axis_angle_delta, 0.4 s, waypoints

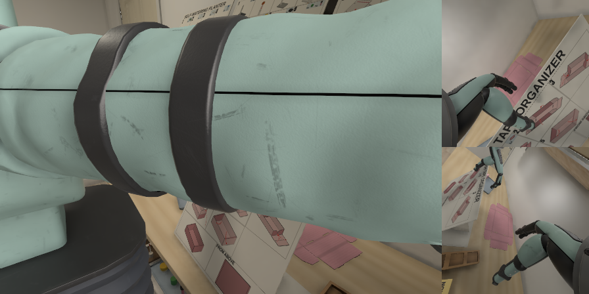R 521 -341 1093, 0 0 -100, 58 82 0, 81, tips 13 -10 103, 18 89 104, 3 90 105. L 455 -43 1031, -24 4 -97, -96 16 24, 69, tips 13 1 104, 18 -80 105, 4 -81 105. Base. Camera 74 -505 1314, 51 79 -32, 84 -55 -2

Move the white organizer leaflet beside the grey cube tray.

right position: -0.1 0.0 0.0; rotation: 0.50 0.87 -0.04 0.2; thumb: 0.0 0.0 0.0; index: 0.0 0.0 0.0; middle: 0.0 0.0 0.0
left position: -1.4 -0.1 -2.2; rotation: -0.52 0.23 -0.82 0.2; gripper: 5.3; thumb: 0.0 -0.9 0.0; index: 0.0 0.8 0.0; middle: 0.0 0.8 0.0
base: 0.0 0.0 0.0
